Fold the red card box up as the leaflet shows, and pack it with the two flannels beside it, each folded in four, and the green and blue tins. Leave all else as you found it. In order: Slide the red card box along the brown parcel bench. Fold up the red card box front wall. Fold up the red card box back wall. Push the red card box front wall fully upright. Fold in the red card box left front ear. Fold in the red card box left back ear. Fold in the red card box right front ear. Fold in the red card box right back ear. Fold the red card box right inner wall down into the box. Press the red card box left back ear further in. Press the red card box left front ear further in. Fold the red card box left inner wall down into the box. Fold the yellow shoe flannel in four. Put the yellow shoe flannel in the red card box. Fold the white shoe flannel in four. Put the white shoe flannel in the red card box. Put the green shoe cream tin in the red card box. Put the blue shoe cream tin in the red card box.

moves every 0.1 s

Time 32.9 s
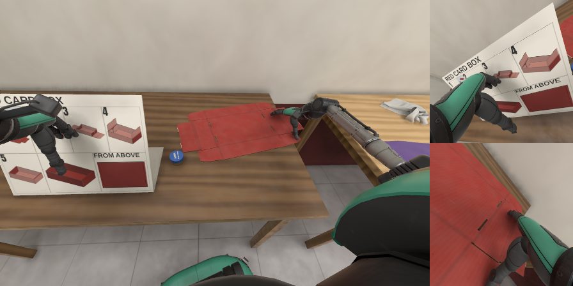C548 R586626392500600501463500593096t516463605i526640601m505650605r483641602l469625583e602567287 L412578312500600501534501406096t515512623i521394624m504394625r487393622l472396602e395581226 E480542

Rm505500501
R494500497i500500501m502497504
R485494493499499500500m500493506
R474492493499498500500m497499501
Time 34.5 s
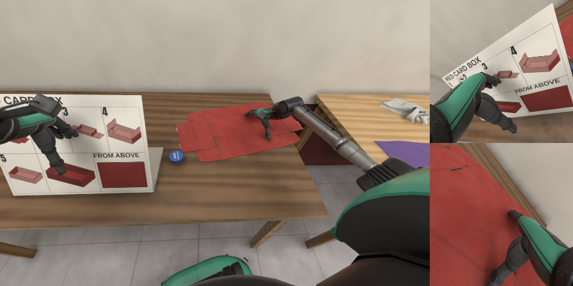C548 R552626389501600500460500592096t513463605i526639601m502651604r483641602l469625583e595573289 L412577312500600501534501406096t515512623i521394624m504394625r487393622l472396602e395581226 E480542

R458509497m506494505
R461509497m507491508
R466509497m509489510
R479509498m510491508
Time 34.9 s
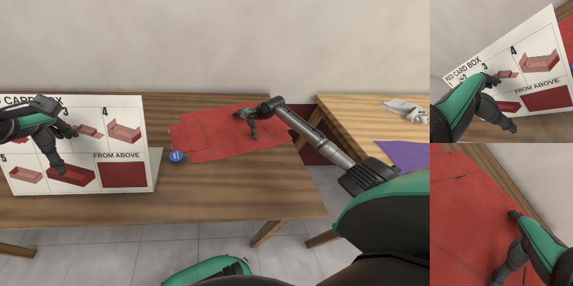C547 R537626389501600500460500592096t511463605i526639601m505649606r483641602l469625583e588577293 L412578312499600501534501406096t515512623i521394624m504394625r487393622l472396602e395581226 E480542

R491509498m509493507
R497509497m507494506
R498508497
hold
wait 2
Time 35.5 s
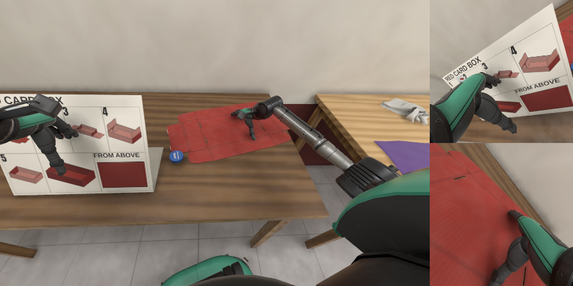C547 R536626389501600500460500592096t512463605i526639601m508650606r483641602l469625583e587577293 L412577312500600501534501406096t515512623i521394624m504394625r487393622l472396602e395581226 E480542

R501508498
R506508499
R511508500
R515508500
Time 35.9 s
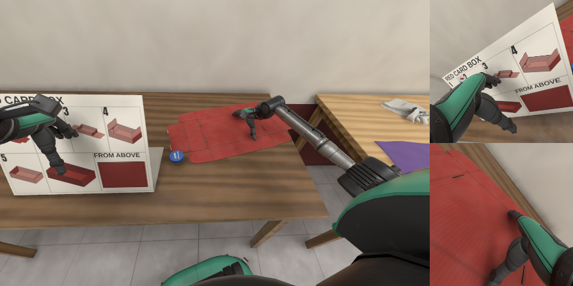C548 R539626389500600500460500592096t516463605i526639601m513650605r483641602l469625583e589576292 L412578312500600501534501406096t515512623i521394624m504394625r487393622l472396602e395581226 E480542

R519508500m490498502
R521508500m487496504
R521508499m487494505
R521508498m488491507
